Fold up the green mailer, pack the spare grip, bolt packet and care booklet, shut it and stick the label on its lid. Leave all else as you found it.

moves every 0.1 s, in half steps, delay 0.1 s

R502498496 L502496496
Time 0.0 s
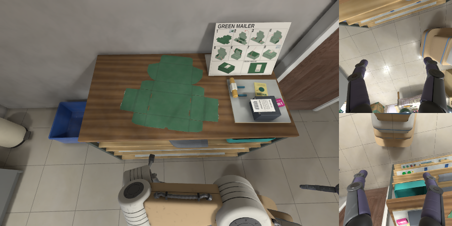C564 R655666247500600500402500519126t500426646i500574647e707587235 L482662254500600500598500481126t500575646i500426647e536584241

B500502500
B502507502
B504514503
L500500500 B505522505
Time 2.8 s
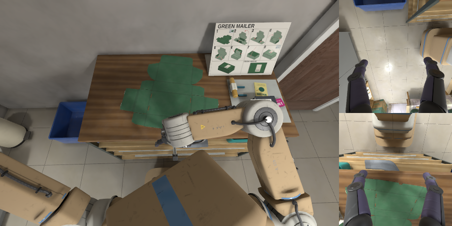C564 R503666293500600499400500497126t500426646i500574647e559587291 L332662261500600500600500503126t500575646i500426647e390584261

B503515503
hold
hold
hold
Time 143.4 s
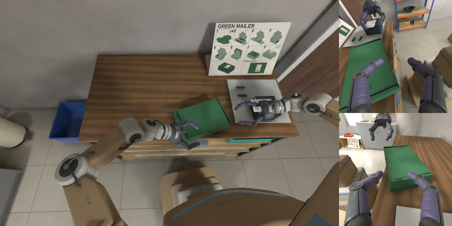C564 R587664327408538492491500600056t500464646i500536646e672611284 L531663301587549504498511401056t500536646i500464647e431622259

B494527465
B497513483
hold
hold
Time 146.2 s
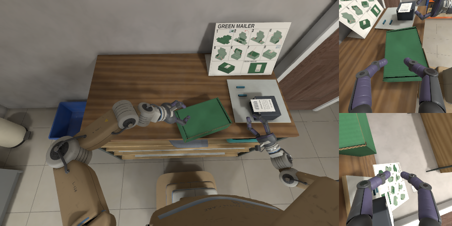C564 R603668327453478586528404490022t500481646i500519647e665643243 L520657329571561534533514407037t500527646i500474646e426614271

R516498507468560483500e484520497
R514496508457554483500e475528491
R512494508453552483500e451552482
R511494505453548483500e415576479
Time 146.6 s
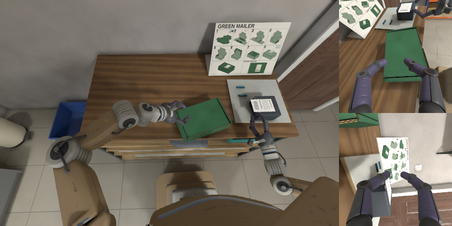C564 R608668329492503600514401504022t500481646i500519647e661648240 L520657329571561534533514407037t500527646i500474646e426614271

R511496505457544483500e376590483
R509498504465534486500e368578491
R505500502475522491500e389552498
R504498502488512497500
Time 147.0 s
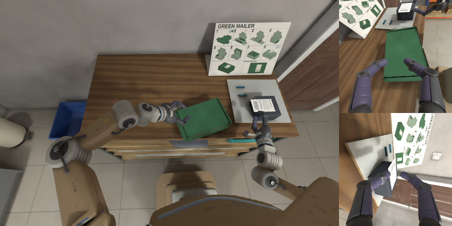C564 R611669330520530593508405529022t500481646i500519647e640663236 L519657329571561534533513407037t500527646i500474646e426614271

R503498499496506498500
hold
R501496498
hold
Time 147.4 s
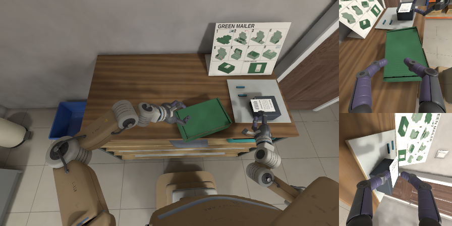C564 R611669330524533591508406532022t500481646i500519647e631667236 L520657329571561534533514407037t500527646i500474646e426614271

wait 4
R501496498
hold
hold
hold
R504510506507502499500e507500490
R506526516515502496500e509500480
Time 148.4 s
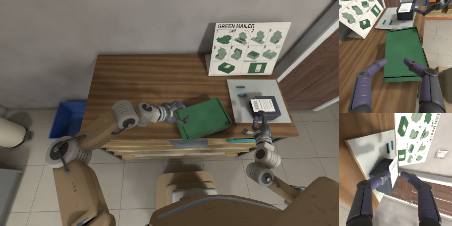C564 R611669330524532592508405531022t500481646i500519647e631667236 L520657329571561534533513407037t500527646i500474646e426614271

R509536524520502494500e507500479
R510532531520500496500e500502489
R509522533514500498500
R509510533510500498500
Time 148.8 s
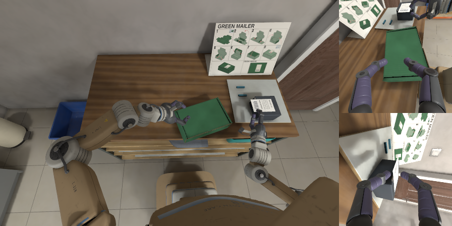C564 R613676336527519594505402519022t500481646i500519647e632667233 L520657329571561534533514407037t500527646i500474646e426614271

R510502531508500497500
R508500526505498498500
R504498515
R502496505
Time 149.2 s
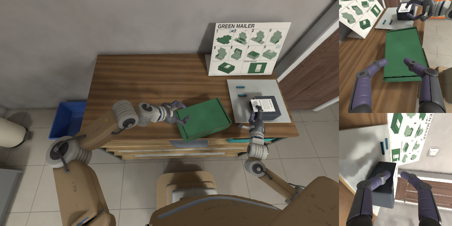C564 R615677343527514595503401514022t500481646i500519647e632667236 L520657329571561534533513407037t500527646i500474646e426614271

hold
hold
Rt500505500i500495500
hold
Rt500505500i500495500
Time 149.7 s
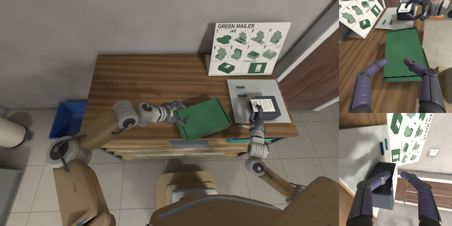C564 R615676343526514595504401514020t500482646i500518647e633667236 L520657329571561534533514407037t500527646i500474646e426614271

Rt500505500i500495500
Rt500505500i500495500
Rt500505500i500495500
Rt500505500i500494500
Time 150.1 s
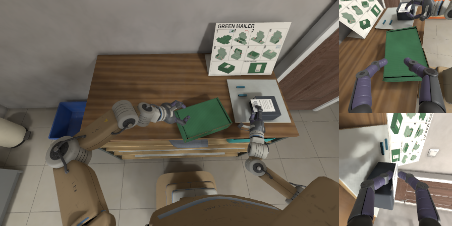C564 R615676343526514595504401514007t500489646i500512647e633667236 L520657329571561534533513407037t500527646i500474646e426614271

Rt500505500i500494500
R499496497t500501500i500498500
R486488496t500504498i500493497
R473478497t500509495i500487493
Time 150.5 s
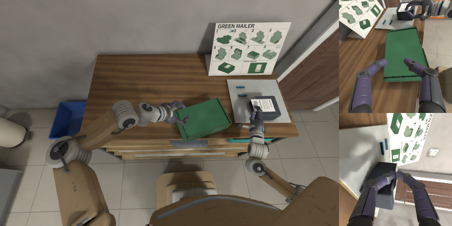C564 R615676343526514595504401514000t500493647i500508648e633667236 L520657329571561534533514407037t500527646i500474646e426614271

R458462496t500512494i500485492
R457442498
R455422497i500485493
R454412495502496501500e439508514
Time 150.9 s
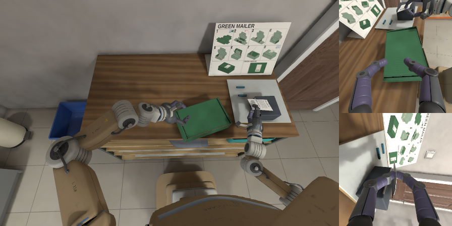C564 R608669343526514595504401514000t500494646i500506646e627668238 L520657329571561534533513407037t500527646i500474646e426614271

R450418490502478501500
R447434487504460502500
R452458485504446502500
R456478485503440503500
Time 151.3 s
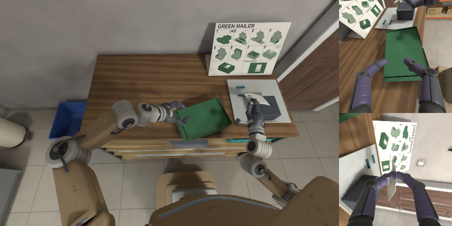C564 R597653342512514598502401514000t500494645i500506646e624668240 L519657329571561534533513407037t500527646i500474646e426614271

R457490483503436503500
R455496484501434503500
R455500484497432503500
R456502485493432501500
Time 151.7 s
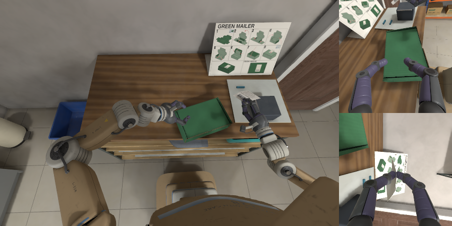C564 R586649339470511595499401511000t500494645i500506646e655653242 L520657329571561534533514407037t500527646i500474646e426614271

R456504485492432499500
R456504485490432498500
R457506487487434494500
R458506490484436491500
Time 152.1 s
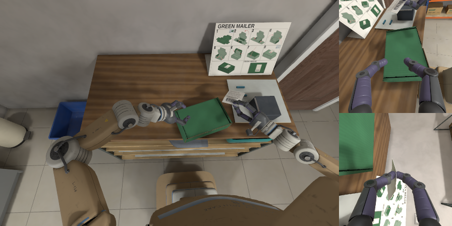C564 R575650336430514570493401513000t500494645i500506646e667636249 L520657329571561534533514407037t500527646i500474646e426614271

R457508489483434490500
R455508488481436489500
R454506490481438489500
R456504491483440488500
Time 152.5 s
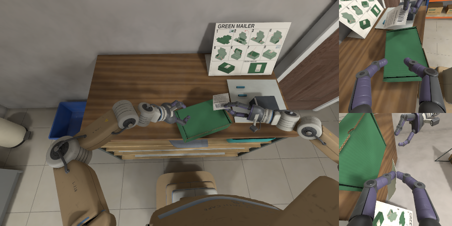C564 R566652333408525531480404517000t500494645i500506646e662631263 L520657329571561534533514407037t500527646i500474646e426614271

R462502492487450490500
R470500493490464493500
R483498494494478495500
hold
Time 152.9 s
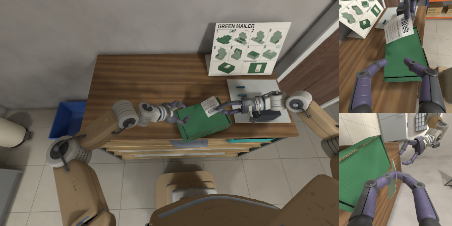C564 R558654330405531494468407516000t500494645i500506646e648622282 L520657329571561534533513407037t500527646i500474646e426614271

R500498496
R500498496500500500500
hold
hold
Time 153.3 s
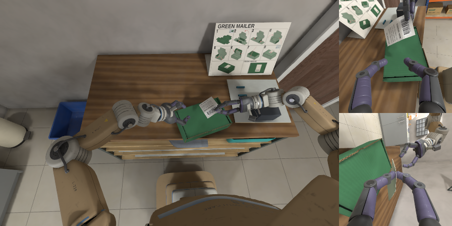C564 R557654330406532490466407516000t500494645i500506646e645621284 L520657329571561534533514407037t500527646i500474646e426614271

R499516497 L510504511499500502500
R502536496 L523512526499500506500
R502550496496500498500 L537520539499500508500
R502554495493500497500 L546524545499502508500
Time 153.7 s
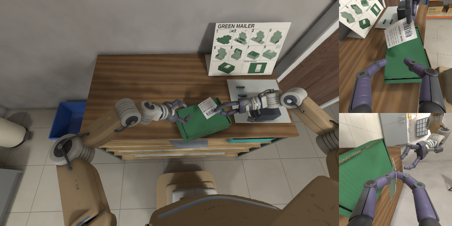C564 R557658330406532490466407516000t500494645i500506646e644622284 L522658331570563534533514407037t500527646i500474646e430614273

R501544492479500493500 L551526543499502506500
R503528488468500488500 L555526538499500506500
R503518488461500484500 L558526531
R501518487463500485500 L560526523
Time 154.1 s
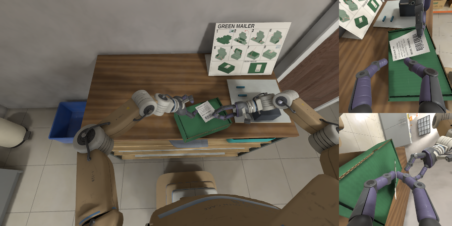C564 R558667329407535485462412529000t500494645i500506646e639623286 L532664341567567532531514406037t500527646i500474646e444614281

R500512491472500489500 L550530516
R499504493484500493500 L539530511
R498498495493500497500 L522528505
L507528499
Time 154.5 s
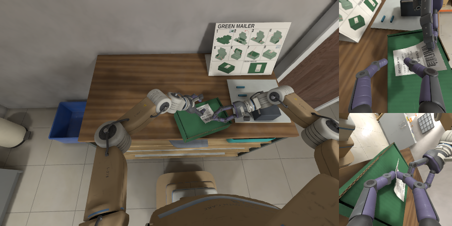C564 R558671328410538478456423546000t500494645i500506646e632619290 L543671345567567532531514406037t500527646i500474646e457617284

L499528497
L497526497e509506500
Rt500511495i500487494 L495524498e509504500
L494524499
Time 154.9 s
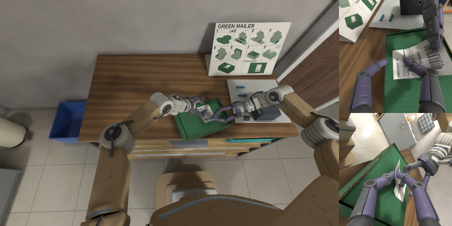C564 R558671328410538478455424547000t500494645i500506646e631619291 L545675345568566532531514406036t500526645i500474646e459619284

Lt500503501
hold
R499498497498500499500t500508496i500489495 Lt500503502
R496498498491500496500t500503499i500496499 Lt500503502
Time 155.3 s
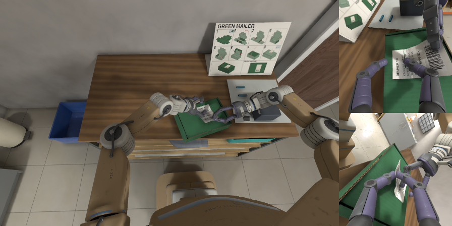C564 R558671327411538477455424547000t500494645i500506646e630619291 L545675345569566531531512406036t500526645i500474646e459619284

R496498500483500494500t500499500i500501500e470486513 Lt500504502
R493500501472500489500t500497500i500503500 Lt500504502
R489502504465500486500t500495500i500505500 Lt500504503
R489500506463500485500t500487500i500512500
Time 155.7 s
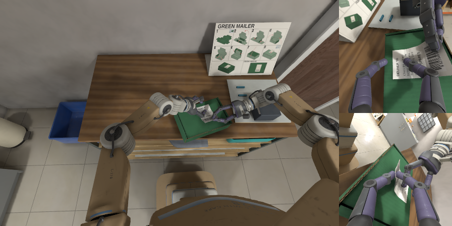C564 R558671328412539473452432556000t500493645i500508646e624616293 L545675346569566531531512406036t500526645i500474646e459619284

R491500500466500487500t500486500i500509500 Lt500505503
R496500494472500489500t500487500
R501500487477500492500
R503500484479500493500t500494501
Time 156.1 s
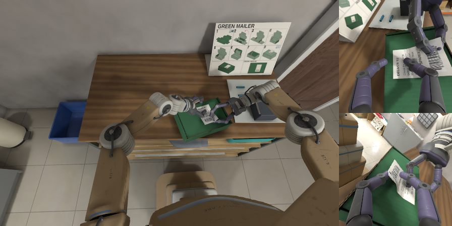C564 R557672328416540463447452569019t500481645i500517646e612616295 L545675346569565531531512406037t500527646i500474646e459619284

R506498481480500495500t500493502
R507498479480500495500t500492503
R506498476483500494500t500490504
R507498475486500496500t500489504
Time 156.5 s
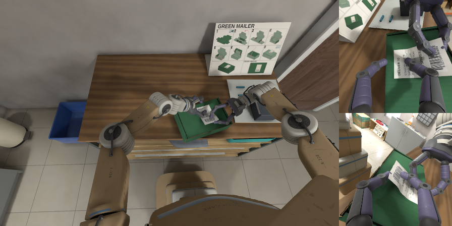C564 R557672326418538458445464575017t500484643i500518646e610617295 L545675346569565531531512406039t500529647i500474646e459619284

R509496471492500499500t500487505
R510496467t500486505 Lt500500501
R512496468t500486504 Lt500498500
R509496480t500501500 Lt500497500
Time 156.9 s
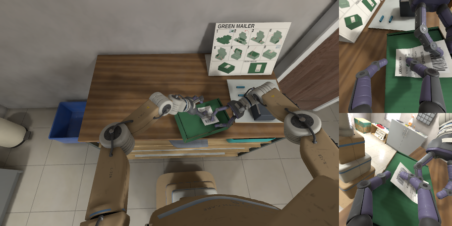C564 R558672322418537456444470578024t500477647i500518646e612616295 L545674345569565531531511406042t500532647i500474646e459619284

Rt500507498 Lt500497500
Rt500508498 Lt500497500
hold
Lt500496500
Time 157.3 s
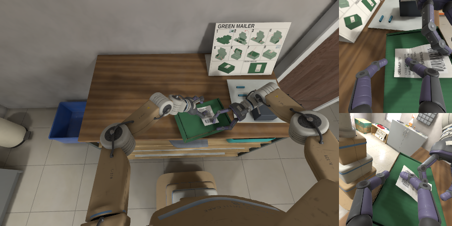C564 R560672320418537456444470578022t500479647i500518646e615615295 L545675345569565531531511406040t500530647i500474646e460619284

hold
R506490501t500489500i500512500 L491514500t500499500i500496500
R518480504 L491496500
R537468510508500501500e519478502 L489484491500496504500
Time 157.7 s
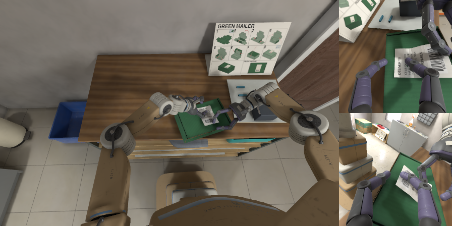C564 R560672320418537456444470577024t500479646i500520647e615615295 L545675345569566531531511406041t500530647i500473646e460619284

R559460516519500506500 L489480471492490499500
R575456523532500512500 L490482454487486494500t500501500
R580464527542500515500 L490492449485484493500
R580468532545502516500 L491510463487488494500e483534484
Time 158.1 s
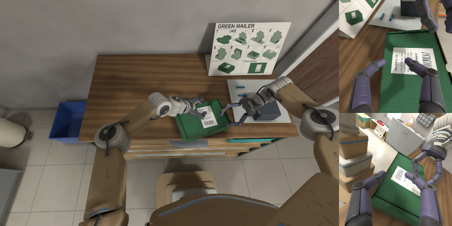C564 R571665325417539461446458573043t500470646i500529647e624609295 L543672341567567531537506407043t500530646i500470647e454619283

R577472533545502516500 L495536482e498538484
R566476528540500514500 L498540495e508526493
R550480520531500510500 L499522497
R530486511519500506500 L501506494
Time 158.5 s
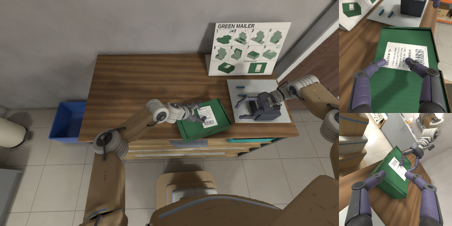C564 R587660332412539474453432556043t500470646i500530647e635605292 L542676337568566532543501409043t500531646i500471645e452625280

R514494504 L506482496i500499502
L530472501497500501500t500501500i500499502e534490511
L565476507i500500501e569496513
L566504504
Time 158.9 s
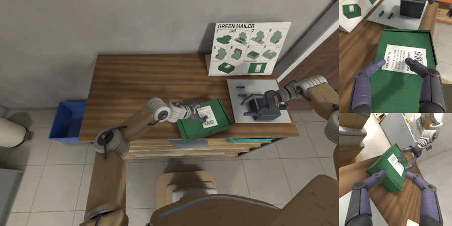C564 R592658335411539477455426550043t500470646i500530647e637605291 L545673337567567532543500409045t500531646i500469647e454624281

L538532499
L507538499
R494496495 L495522498
L491506491i500499501
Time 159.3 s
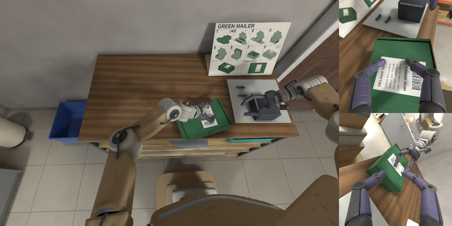C564 R592658334411539477455426550043t500470646i500530647e637605291 L555676338568566532542501409044t500531646i500470646e463626281

L486480483
L480484480
L484510482
L488532483
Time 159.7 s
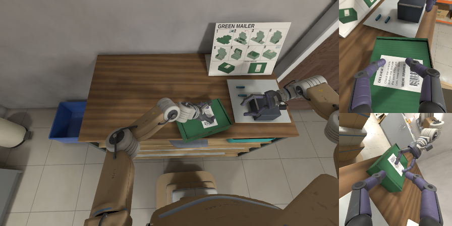C564 R592659335411539477455426550043t500470646i500530647e637605291 L553674336567567532543501409045t500531646i500469647e461626281

L494522489
L489506486
L480480482i500503500
L476482480
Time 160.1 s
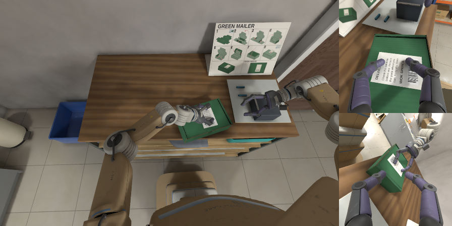C564 R592658334411539477455426550043t500470646i500530647e637605291 L552676334568566533542502409048t500531646i500467647e459628280

L482510481e483504494
L488534483
L493520490i500499500
L490506489i500500501
